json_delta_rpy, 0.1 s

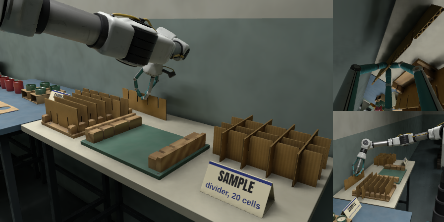R 745 92 80, 13 53 -84, -99 4 -13, 5, tips 0 -10 200, 6 4 200, -8 4 200. Camera -45 -765 380, 71 64 -30, 67 -74 1

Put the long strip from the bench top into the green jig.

{"arm": {"position": {"x": 0.2, "y": -0.2, "z": 1.7}, "grip": 0.00, "thumb": {"thumb_x": 0.0, "thumb_y": 8.6, "thumb_z": -4.1}, "index": {"index_x": -11.0, "index_y": -6.5, "index_z": -5.9}, "middle": {"middle_x": 11.2, "middle_y": -6.9, "middle_z": -6.1}}}
